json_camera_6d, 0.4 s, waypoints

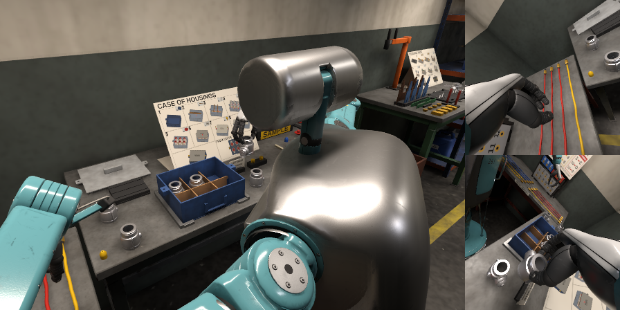R 52 -60 1027, 0 88 47, -77 30 -56, 36, tips 15 21 124, 21 72 125, 4 72 125. L -331 212 521, 0 88 47, 90 21 -39, 15, tips 15 -31 124, 21 -62 125, 4 -62 125. Base. Camera 1463, 0 -88 -47
{"right": {"position": [0.052, -0.060, 1.027], "rotation": [0.641, 0.357, -0.680, -0.768, 0.303, -0.565], "gripper": 0.036, "thumb": [0.015, 0.021, 0.124], "index": [0.021, 0.072, 0.125], "middle": [0.004, 0.072, 0.125]}, "left": {"position": [-0.331, 0.212, 0.521], "rotation": [0.438, -0.419, 0.795, 0.899, 0.205, -0.387], "gripper": 0.015, "thumb": [0.015, -0.031, 0.124], "index": [0.021, -0.062, 0.125], "middle": [0.004, -0.062, 0.125]}, "base": [0.000, 0.000, 0.000]}

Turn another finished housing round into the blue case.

{"right": {"position": [0.017, -0.044, 0.988], "rotation": [0.917, 0.184, -0.354, -0.399, 0.432, -0.808], "gripper": 0.021, "thumb": [0.017, 0.044, 0.118], "index": [0.020, 0.057, 0.122], "middle": [0.005, 0.065, 0.123]}, "left": {"position": [-0.331, 0.212, 0.521], "rotation": [0.439, -0.419, 0.795, 0.899, 0.206, -0.388], "gripper": 0.016, "thumb": [0.015, -0.031, 0.124], "index": [0.021, -0.061, 0.125], "middle": [0.004, -0.061, 0.125]}, "base": [0.000, 0.000, 0.000]}
